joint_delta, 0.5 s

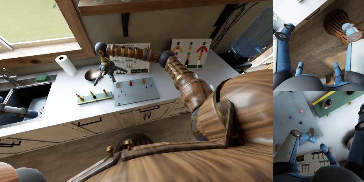R joints 21 73 -84 94 74 -97 58, 671 27 126, 0 1 -100, 97 23 0, 19, tips 0 -19 163, 146 0 158, 0 20 163, -146 0 158. L joints 100 102 -38 144 -39 107 -24, 265 361 484, 0 0 -100, 15 -99 0, 195, tips 0 110 179, 110 0 179, 0 -110 179, -110 0 179. Torso joints 428. Base. Camera 102 -18 749, 52 -17 -84, -30 -95 0

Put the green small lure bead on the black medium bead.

R560481482486478517518501t500500500i499500500m500500500r500500500 L500499499501498500500500r500500500 T501 B500500500
